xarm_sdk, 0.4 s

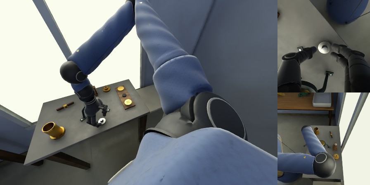R 506 -127 45, -1 0 -100, -34 94 0, 45, tips 0 -34 177, 15 33 178, -15 33 178. Base. Camera 110 -65 606, 47 -52 -71, -74 -67 0
arm.set_servo_cartesian([505.8, -126.7, 45.3, 179.9, -0.6, -159.9])
arm.set_gripper_position(249)
arm.move_thumb(0.0, -34.1, 176.5)
arm.move_index(15.2, 33.0, 178.0)
arm.move_middle(-15.2, 33.0, 177.8)
base.move(0.0, 0.0, 0.0)

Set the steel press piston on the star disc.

arm.set_servo_cartesian([505.5, -127.6, 36.0, 180.0, -0.4, -159.9])
arm.set_gripper_position(54)
arm.move_thumb(0.0, -15.2, 176.6)
arm.move_index(15.2, 14.5, 178.1)
arm.move_middle(-15.2, 14.7, 177.9)
base.move(0.0, -0.2, 0.0)
